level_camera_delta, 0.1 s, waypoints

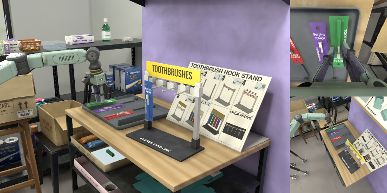R -238 464 1470, 11 99 9, -60 0 80, 22. Base. Camera 1350, 0 29 96, 100 0 0

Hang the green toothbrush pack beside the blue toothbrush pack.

R511476472507499492498 B500500500
